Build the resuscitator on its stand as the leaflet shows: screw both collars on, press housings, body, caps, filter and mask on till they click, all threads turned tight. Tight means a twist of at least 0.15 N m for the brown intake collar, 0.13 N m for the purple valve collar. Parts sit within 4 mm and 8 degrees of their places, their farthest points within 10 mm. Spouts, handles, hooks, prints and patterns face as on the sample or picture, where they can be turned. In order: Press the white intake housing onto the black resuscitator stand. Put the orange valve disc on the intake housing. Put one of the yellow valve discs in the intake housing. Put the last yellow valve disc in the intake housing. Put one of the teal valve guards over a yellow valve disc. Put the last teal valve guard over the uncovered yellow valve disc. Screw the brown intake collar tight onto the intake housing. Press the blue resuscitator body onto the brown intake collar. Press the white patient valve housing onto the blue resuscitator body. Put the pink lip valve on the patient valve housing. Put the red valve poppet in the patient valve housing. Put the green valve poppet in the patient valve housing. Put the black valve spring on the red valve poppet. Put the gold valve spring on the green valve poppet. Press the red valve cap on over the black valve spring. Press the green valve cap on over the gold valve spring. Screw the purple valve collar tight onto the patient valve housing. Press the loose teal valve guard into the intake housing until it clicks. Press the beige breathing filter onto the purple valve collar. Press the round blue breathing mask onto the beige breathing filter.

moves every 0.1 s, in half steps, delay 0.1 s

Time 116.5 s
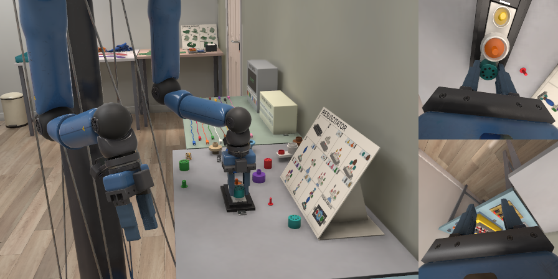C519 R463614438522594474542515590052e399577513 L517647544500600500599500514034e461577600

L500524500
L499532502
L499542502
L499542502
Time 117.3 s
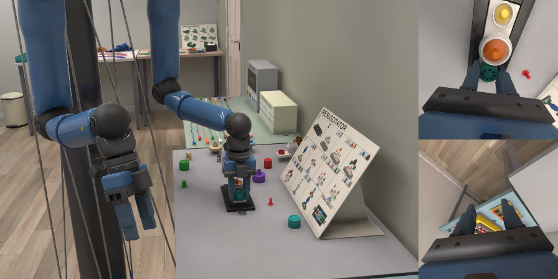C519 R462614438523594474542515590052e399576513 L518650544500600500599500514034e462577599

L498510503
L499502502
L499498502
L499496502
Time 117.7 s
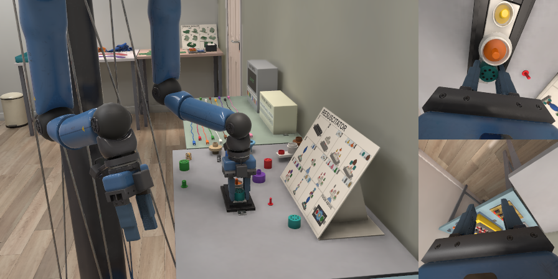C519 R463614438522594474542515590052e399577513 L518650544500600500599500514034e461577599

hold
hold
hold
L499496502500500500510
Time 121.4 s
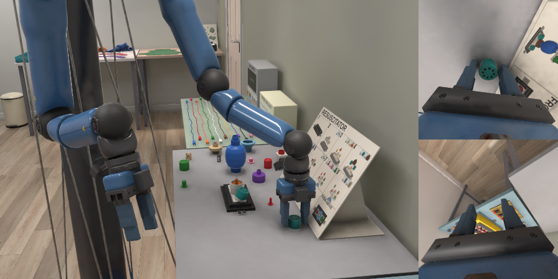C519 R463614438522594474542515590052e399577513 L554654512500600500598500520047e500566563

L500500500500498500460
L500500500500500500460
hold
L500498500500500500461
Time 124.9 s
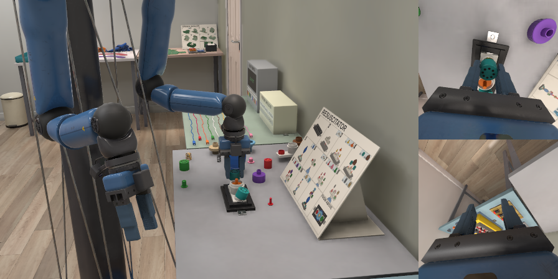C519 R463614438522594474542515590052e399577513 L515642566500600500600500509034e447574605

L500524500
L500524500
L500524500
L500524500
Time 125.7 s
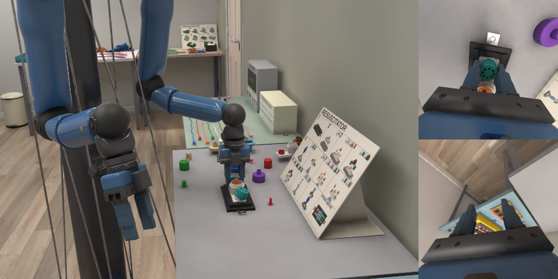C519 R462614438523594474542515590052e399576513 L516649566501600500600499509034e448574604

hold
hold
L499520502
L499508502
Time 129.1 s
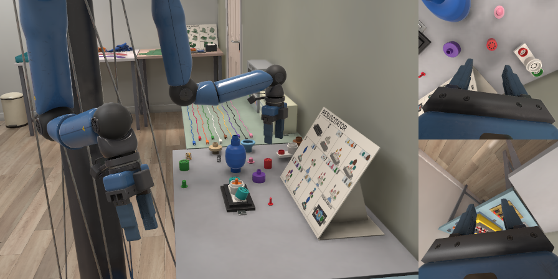C519 R463614438523594474542515590052e399577513 L555627614499600500562500578062e476577595

L558478575501464498500
L556478574500464500500
L556478574500464500500
L556480574501466498500
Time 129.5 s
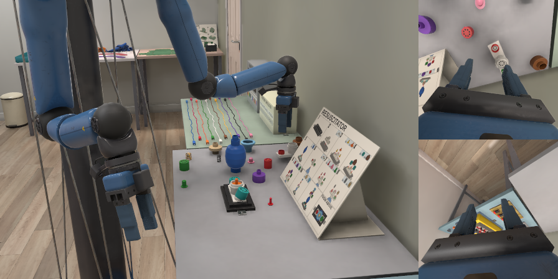C519 R463614438523594474542515590052e399577513 L567623630500600499538501593062e491573602

L556478574503466499500
L556478574503464499500
L558478575501464498500
L554478573500466500500
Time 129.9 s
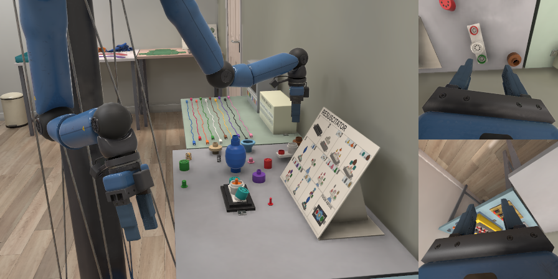C519 R463614438523594474542515590052e399577513 L580618647500600500511500599062e506566611

L552480569500468500500
L544482559501472498500
L533484547501478498500
L520490531501486498500
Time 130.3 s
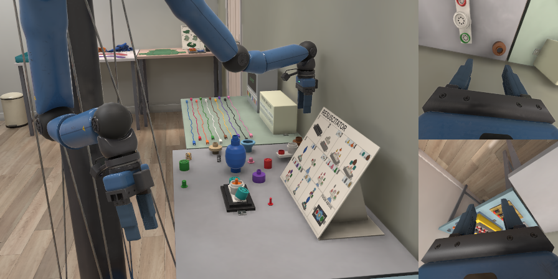C519 R463614438522594474542515590052e399577513 L591614662500600500488500599062e520555622

L508494513
L502498501
hold
hold
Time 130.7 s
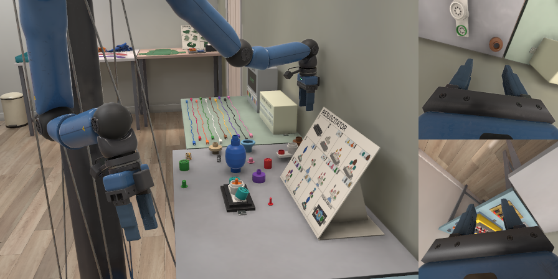C519 R463614438522594474542515590052e399577513 L593613664500600500483500599062e523551625

R500504500 L500504500
R500514500e500514500 L500514500e500514500
R500528500e500532500 L500528500e500530500
R500540500e500540500 L500542500e502540501
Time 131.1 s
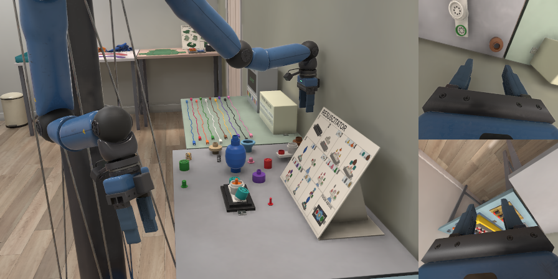C519 R463617438522594474542515590052e399578513 L593616664500600500484500599062e523552625

R500550500e499540502 L500550500e502540501
R500546500e499540502 L500546500e502540501
R500540500e500540500 L500540500e500540500
R500538500e500540500 L500538500e500540500
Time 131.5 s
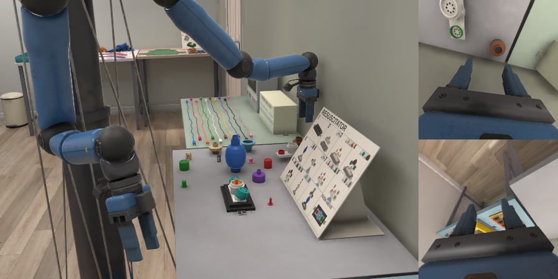C519 R463627438522594474542515590052e399587513 L593626664500600500484500599062e523561625

R500540500e500540500 L498538499e500540500
R500540500e500540500 L498538499e500538500
R500536500e500538500 L500536500e502538501
R499534502e500538500 L500536500e502538501
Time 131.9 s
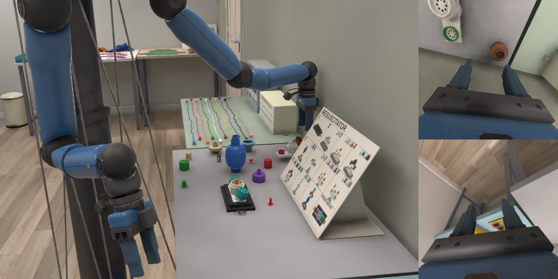C519 R463636438522594474542515590052e399595513 L593635664500600500484500599062e523570625

R499532502e500540500 L499532502e500538500
R498522499e501536498 L499522502e500536500
hold
R500500500
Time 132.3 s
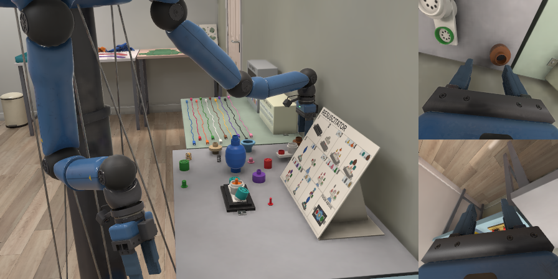C519 R463642438523594474542515590052e399604513 L593641664500600500484500599062e523578625

hold
hold
hold
L489504512500498500500
L480508525500494500500
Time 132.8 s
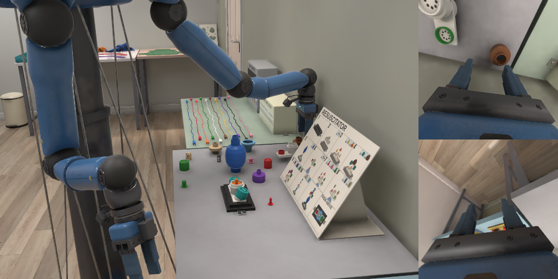C519 R463642438523594474542515590052e399604513 L593641664500600500484500599062e523578625

L478510529
L482512524499496502500
L489508512
hold
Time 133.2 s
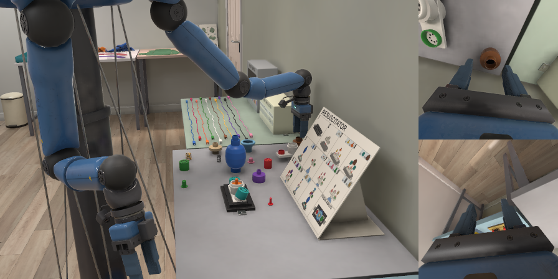C519 R463642438523594474542515590052e399604513 L589643670500600500480500598062e521579627

hold
L500500500
hold
L499506502
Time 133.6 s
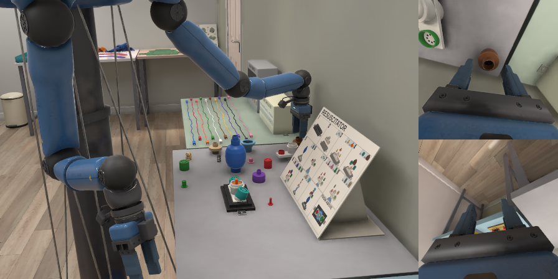C519 R463642438522594474542515590052e399604513 L588643670500600500480500598062e521579628

L500516500
L500528500501500498500
L500538500
L500540500
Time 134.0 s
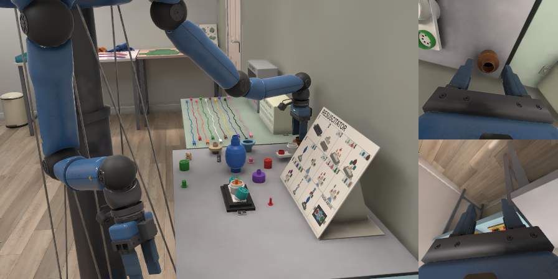C519 R463642438522594474542515590052e399604513 L588647670500600500480500598062e521578628

L500530500
L500520500
L500510500
L500504500
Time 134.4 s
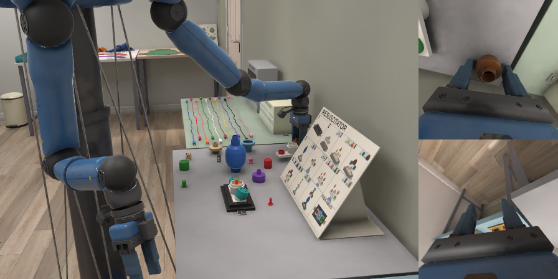C519 R463642438522594474542515590052e399604513 L588654670500600500480500598062e522577628

hold
hold
L500498500500500500460
L498500499500500500460
L498500499500500500460
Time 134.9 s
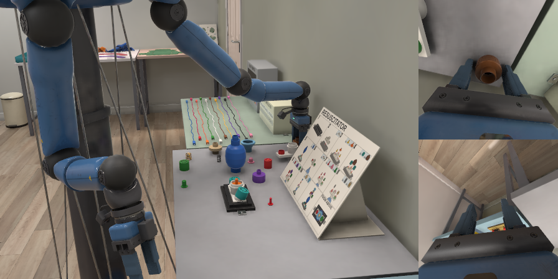C519 R463642438522594474542515590052e399604513 L588654670500600500480500598062e523577629

L500500500500500500460
L500498500500500500490
L500498500500500500490
L500500500500500500490
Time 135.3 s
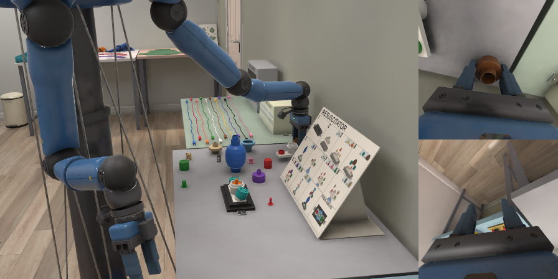C519 R463642438522594474542515590052e399604513 L588655670500600500480500598048e523577628

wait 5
L498488499
L494476494
L486470481
L479468467
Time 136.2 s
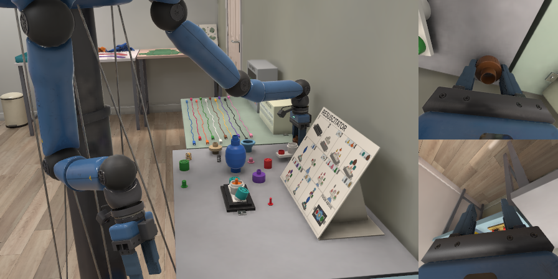C519 R463642438522594474542515590052e399604513 L588652670500600501480500598048e521579627

L474464460
L475462462
L478466468
L484474474
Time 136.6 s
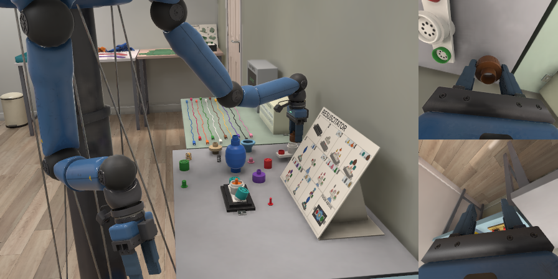C519 R463642438522594474542515590052e399604513 L583644662501600501480499598048e514587621

L490488486
hold
hold
L502498501
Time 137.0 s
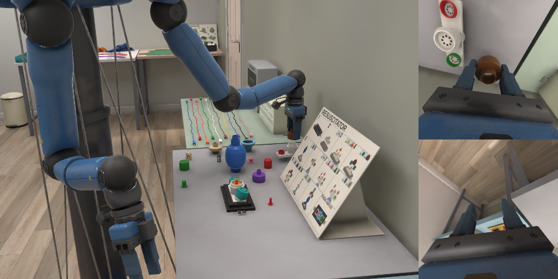C519 R463642438522594474542515590052e399604513 L580641658500600501480500598048e511589619

hold
hold
R500496500 L500496500
R500486500e500486500 L500486500e500486500
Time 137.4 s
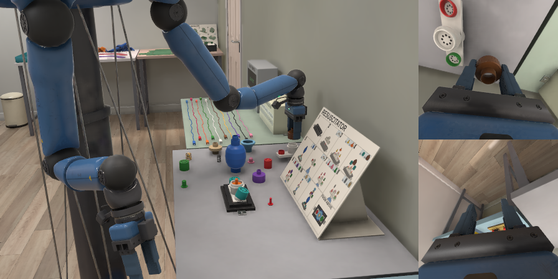C519 R463642438522594474542515590052e399604513 L581641659500600500480500598048e511589619

R500470500e500470500 L500470500e500468500
R500458500e500460500 L500456500e500460500
R498450499e501460498 L497448501e502458501
R498450499e501460498 L497450501e502458501
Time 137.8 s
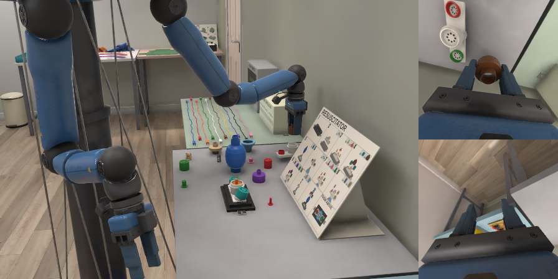C519 R463636438522594474542515590052e399599513 L581635659500600500480500598048e512584619

R500456500e500460500 L500458500e502458501
R500460500e500460500 L500460500e502460501
R500462500e500460500 L500462500e500460500
R500460500e500460500 L500460500e500460500
